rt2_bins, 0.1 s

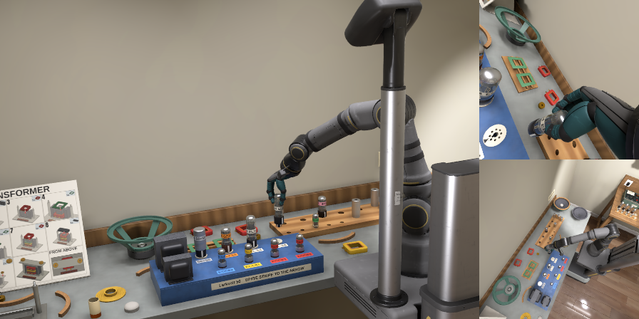R 447 240 168, -1 0 -100, 94 34 -1, 22, tips 13 21 105, 18 55 105, 4 57 106. Base. Camera -1118 843 793, 92 -29 -28, -31 -95 -5

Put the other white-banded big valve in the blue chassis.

0 120 132 129 128 128 113 233 128 128 128 128 128 128 128 128 128 128 128 128
